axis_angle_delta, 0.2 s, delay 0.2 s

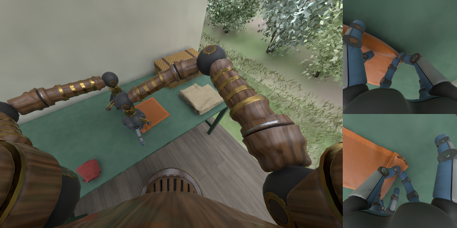R 460 228 851, 0 0 -100, -38 92 0, 1, tips 0 -11 181, 119 0 176, 0 9 182, -115 0 177. L 611 344 852, 0 1 -100, -39 92 1, 1, tips 0 8 180, 118 0 176, 0 -13 181, -115 0 177. Base. Head 0 56. Camera 108 5 1552, 55 0 -83, 1 -100 0

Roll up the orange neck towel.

right position: 1.3 -1.7 0.5; rotation: 0.92 0.39 0.01 15.5; gripper: 0.0; thumb: 0.0 1.4 -0.8; index: -0.3 0.0 0.1; middle: 0.0 -1.9 -1.1; ring: -0.1 0.0 -0.1
left position: 1.3 -1.6 0.5; rotation: 0.92 0.40 0.00 15.4; gripper: 0.0; thumb: 0.0 -1.2 -0.7; index: -0.2 0.0 0.1; middle: 0.0 1.8 -1.0; ring: -0.1 0.0 0.0
base: 0.0 0.0 0.0
